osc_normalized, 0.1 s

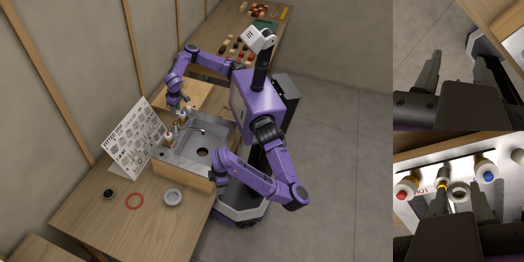R 450 -111 309, -1 0 -100, -61 -79 1, 36. L 340 399 327, 0 0 -100, 0 -100 0, 51. Base. Camera 540 917 1323, -13 -64 -76, -98 20 0

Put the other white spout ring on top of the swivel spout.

[0.007, 0.025, -0.056, 0.000, 0.000, 0.000, 0.99, 0.000, 0.000, 0.000, 0.000, 0.000, 0.000, -0.08, 0.000, 0.000, 0.000]
